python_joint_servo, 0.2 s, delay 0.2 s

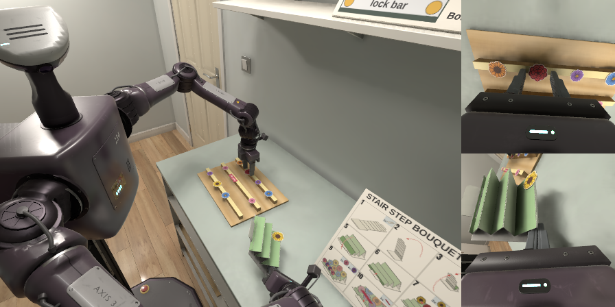R joints 69 35 -99 62 -43 52 68, 526 -79 48, -19 84 -51, 77 -19 -61, 0. L joints 97 58 -124 84 -62 7 -37, 493 398 45, 0 -1 -100, 44 -90 1, 48. Torso joints 788. Base. Camera 416 -489 787, 0 81 -59, 100 -3 -4
right.servo_j([1.210, 0.610, -1.727, 1.081, -0.757, 0.900, 1.191])
right.gripper.move(0.000)
left.servo_j([1.700, 1.021, -2.167, 1.474, -1.083, 0.114, -0.652])
left.gripper.move(0.048)
torso.move(0.788)
base.move(0.000, 0.000, 0.000)

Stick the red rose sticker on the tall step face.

right.servo_j([1.210, 0.609, -1.728, 1.079, -0.757, 0.901, 1.191])
left.servo_j([1.685, 1.013, -2.167, 1.462, -1.072, 0.116, -0.654])
left.gripper.move(0.036)
